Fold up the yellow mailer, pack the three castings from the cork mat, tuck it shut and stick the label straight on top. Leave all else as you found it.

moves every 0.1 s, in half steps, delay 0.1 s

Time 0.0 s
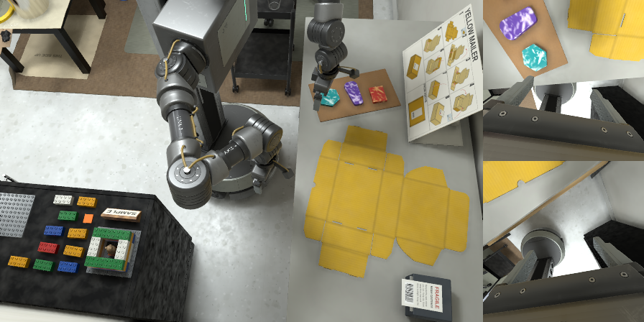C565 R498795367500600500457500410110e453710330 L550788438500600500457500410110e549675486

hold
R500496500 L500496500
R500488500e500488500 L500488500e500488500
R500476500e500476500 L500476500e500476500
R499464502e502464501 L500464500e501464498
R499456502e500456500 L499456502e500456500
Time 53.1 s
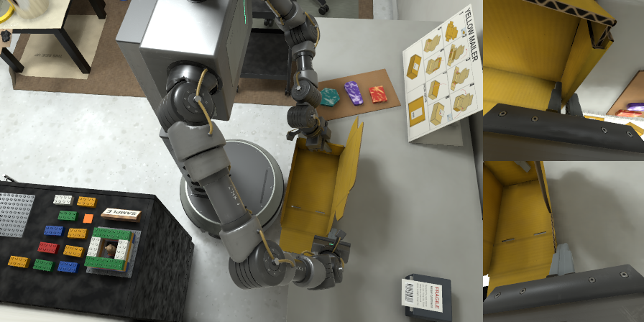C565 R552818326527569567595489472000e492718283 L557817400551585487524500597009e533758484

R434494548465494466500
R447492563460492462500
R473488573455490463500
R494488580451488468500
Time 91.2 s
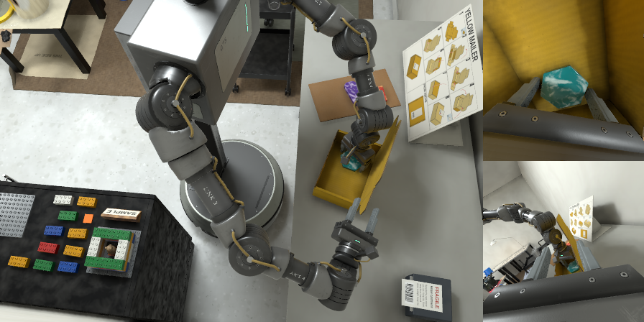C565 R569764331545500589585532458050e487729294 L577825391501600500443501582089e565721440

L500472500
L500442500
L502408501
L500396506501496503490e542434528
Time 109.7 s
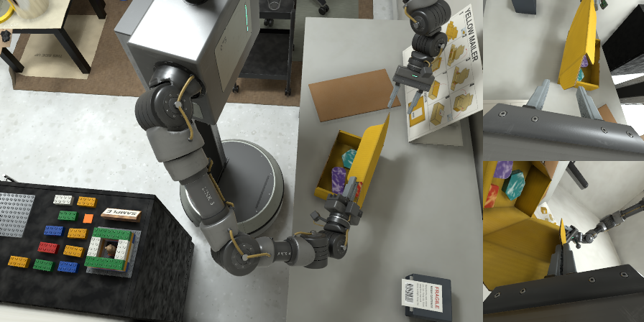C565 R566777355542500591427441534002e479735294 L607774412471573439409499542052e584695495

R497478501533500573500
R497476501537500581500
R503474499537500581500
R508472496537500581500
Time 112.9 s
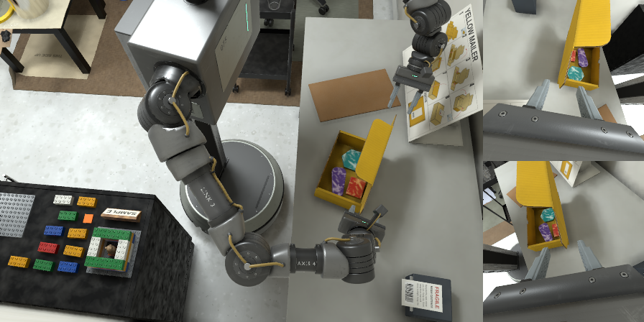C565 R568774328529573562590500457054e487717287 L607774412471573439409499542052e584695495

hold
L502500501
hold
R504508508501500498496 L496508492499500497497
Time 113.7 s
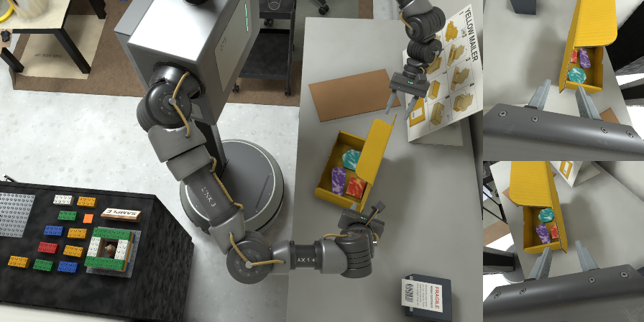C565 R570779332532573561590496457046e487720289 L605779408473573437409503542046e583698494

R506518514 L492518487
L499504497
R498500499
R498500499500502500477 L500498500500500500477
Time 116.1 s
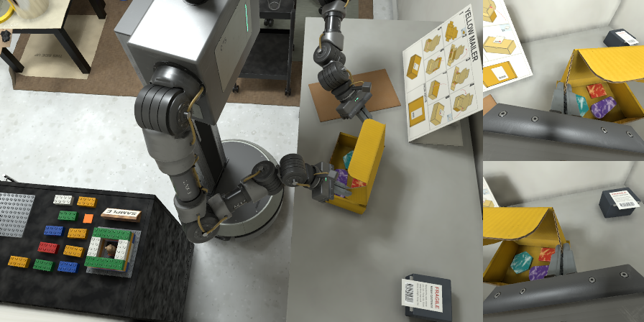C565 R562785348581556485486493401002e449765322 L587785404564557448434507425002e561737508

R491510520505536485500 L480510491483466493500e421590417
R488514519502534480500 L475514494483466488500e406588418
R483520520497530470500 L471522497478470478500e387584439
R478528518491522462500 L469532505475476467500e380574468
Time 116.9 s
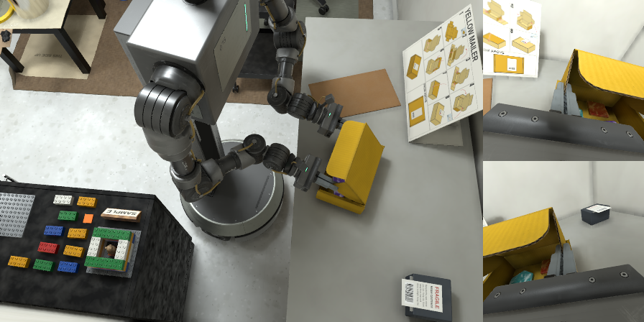C565 R554796355590509457456502410002e441773356 L578796404591509460460498408002e519769488

R488522505486500477500 L485526508e448516479
L492510504496500492500
hold
hold
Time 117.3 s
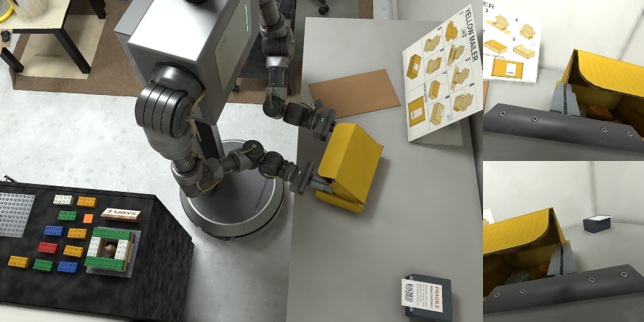C565 R553799356590498457457501410002e442773359 L576799405591498459459499409002e513771486

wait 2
L495502503500500500518
L486502506e481504509
L457500524e449508530
R500498500 L436494545502504501508e430506562
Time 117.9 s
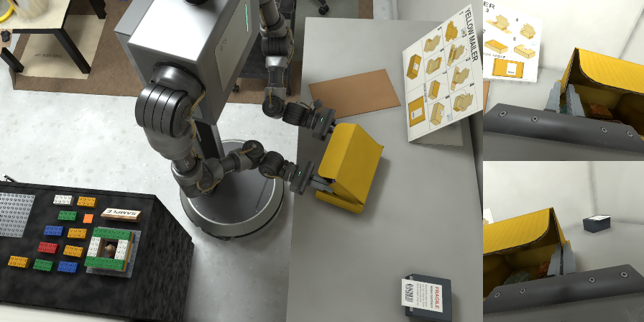C565 R553799356590498457457501410002e442773359 L575799406591498459459499409020e512771486

L454482567517522499500e474486630
L487464575535544496509e548452681
L507448552545556495500
R503500503501500498500 L500438521549560497508
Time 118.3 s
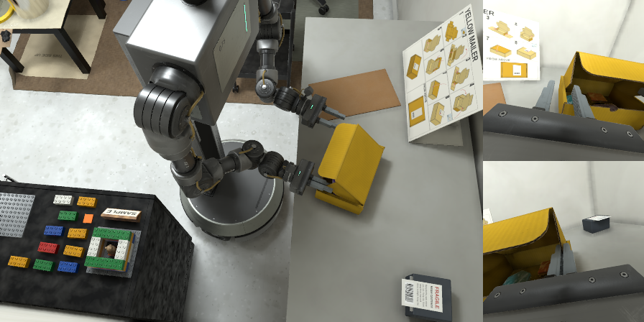C565 R552799355590498457457501410002e442773359 L566796417585503447447509416037e507768509

L487430488549560497500
L479428474549560497509
L476426469549562497500
L477432467549562497500
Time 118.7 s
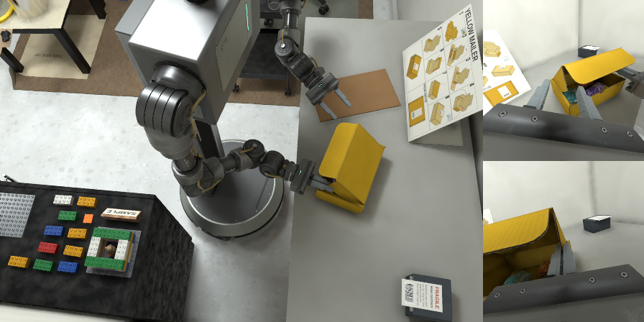C565 R553799356590498457457501410002e442773359 L565783417558524422420533451054e530750532

L482456438549562497500e642398467
L484486405549560497500e655414400
L489500383551560497500e656416346
L490504379551556497500e640412316
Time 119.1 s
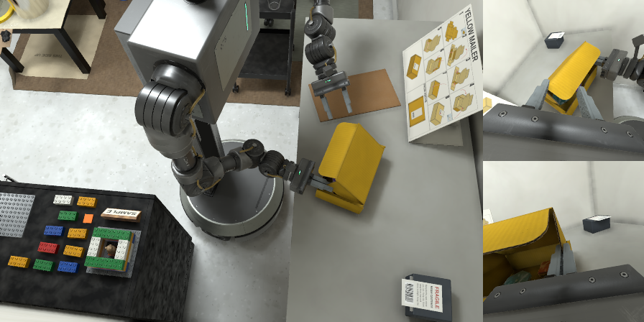C565 R553799356590498456456501410002e442773359 L560773406524549417410544500054e557731527

L487512387539538497500e590442321
L481524395521520498500e543482350
L486534433508508501500
L502538467
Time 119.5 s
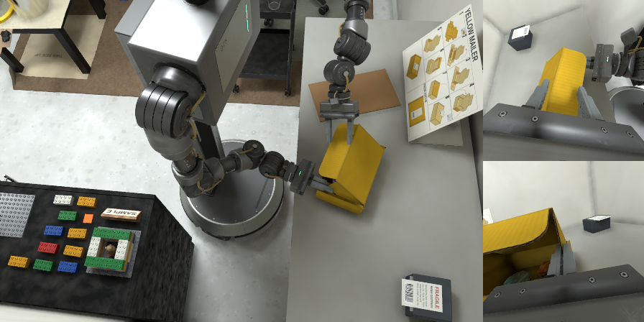C565 R553799356590498457457501410002e442773359 L557776383503569428416541535054e575721494

L513542492
R499498502501500498518 L514538496
R497500503 L509526499
R486498504
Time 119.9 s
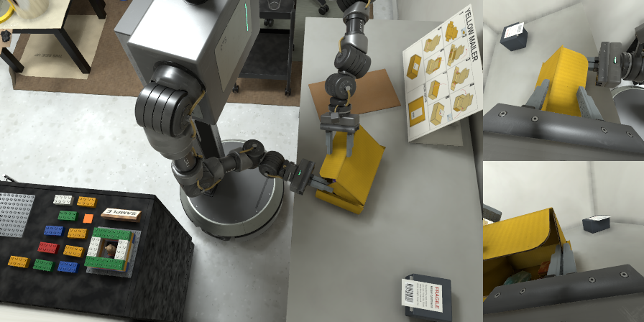C565 R553799356590498456456501410002e442773359 L558784378502570429416540537054e574725489

R454498513
R427498519501500503480
R443502509509498519500
R477508493514498536500
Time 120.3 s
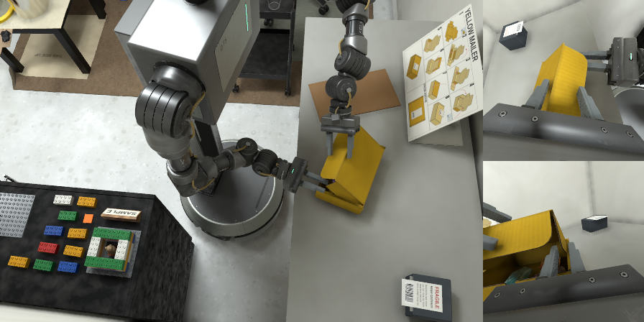C565 R545799358590498456456502410020e435773360 L558785378502570428416540537054e573726489

R504510482518496548500e487496454
R508514482518496548500e500496460
R513518485513496531500
R519524487
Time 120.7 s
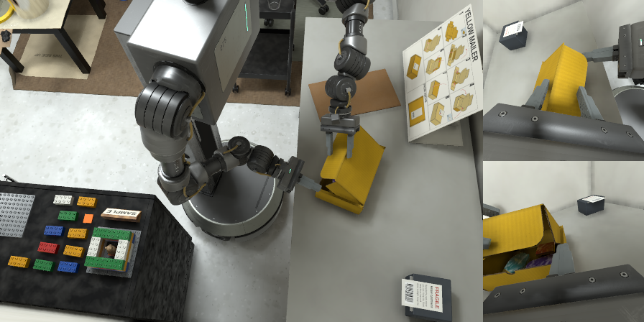C565 R543801356587528460458500409000e430772352 L558785378502570428416540537054e573726489

R515524492
R508518496
R502514501
R499512502
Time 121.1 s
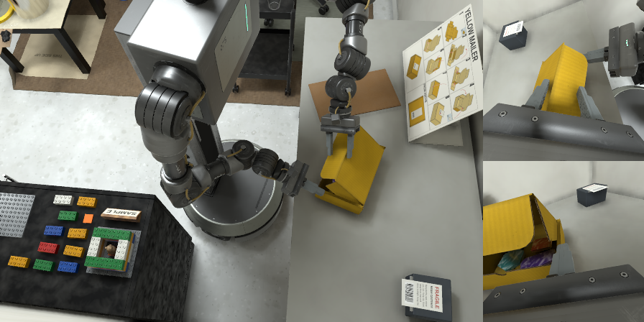C565 R545805354586534461459500409000e433772351 L558785378502570429416540537054e573726489

hold
hold
hold
R499508502 L509516497500502500500
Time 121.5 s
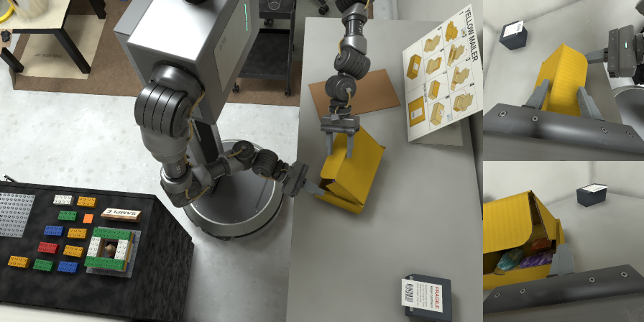C565 R545806354586533461459500409000e433772351 L558785378503570429416541537054e573726489

L516532495500504500500
L516544495500504500500
L514544496
L506542500
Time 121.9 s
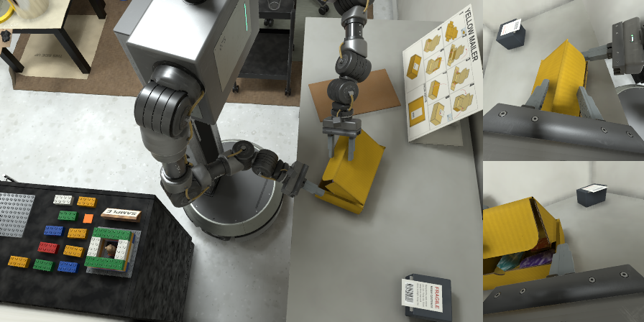C565 R545806354586533461459500409000e433772351 L560790377501570428417541538054e572728488

L502538501
L494536505
L487534507
L481526509e492512504
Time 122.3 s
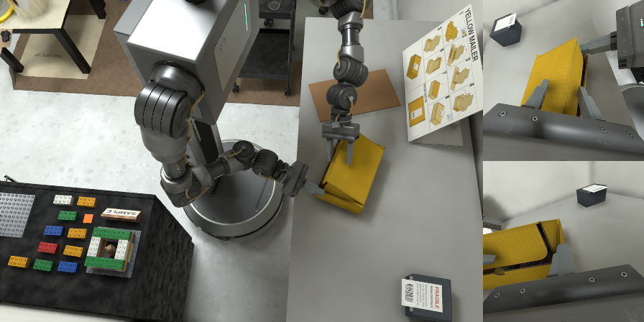C565 R545806354586532461459500409000e433772351 L560797378501569428417541539055e569732488

L475520513502500501500
R500500500 L473522512
R500492500 L478532510
R498486499 L486534506
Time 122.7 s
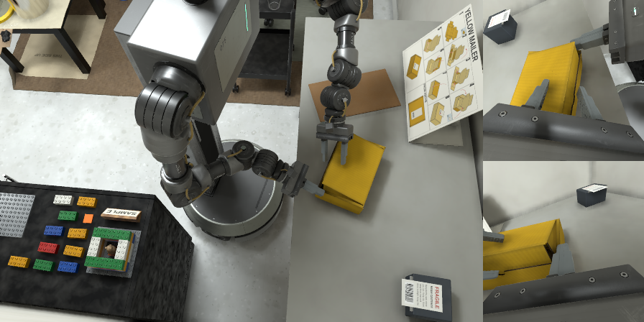C565 R545806354586533461459500409000e433772351 L555801380501570428417541539055e568734490

R494478492 L492528504
R474460469 L495524503
R458444447 L493524502
R463458457 L496518501
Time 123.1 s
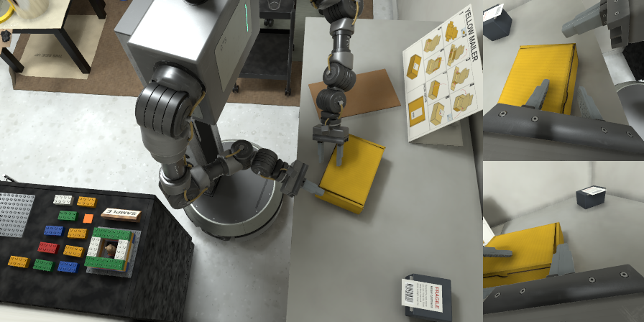C565 R543801352586534461459500409000e430772349 L553807381501570428417541539054e565738490

R483480480
R499498497
hold
hold
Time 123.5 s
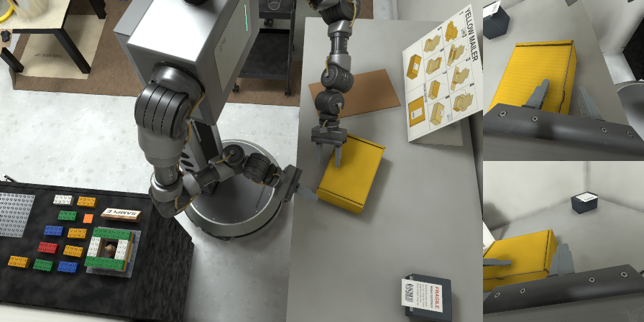C565 R538795346586534462459500409000e425770343 L553809381501570429417541539054e564739490

hold
Re504506495 L500498500
Re504514495 Le508504501
R500498500e501522498 Le510510501
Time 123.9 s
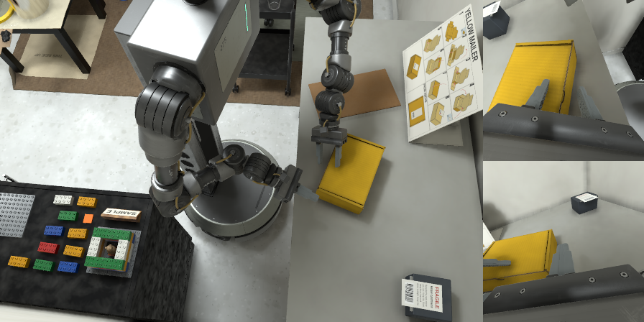C565 R539796346586534461459500409000e425770343 L553809381501570429417541539054e564739490

Re499528502 Le512514502
Re501534503 Le511518504
Re503540505 Le513520504
Re502544507 Le516520503
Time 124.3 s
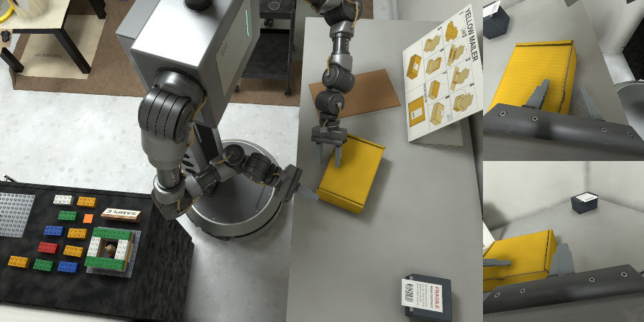C565 R539795346586534461459500409000e426776343 L553809381501570429417541539054e566742490

Re503548509 Le516522503
Re505548512 Le516522501
Re506548514 Le516520501
Re508546515 Le515518498
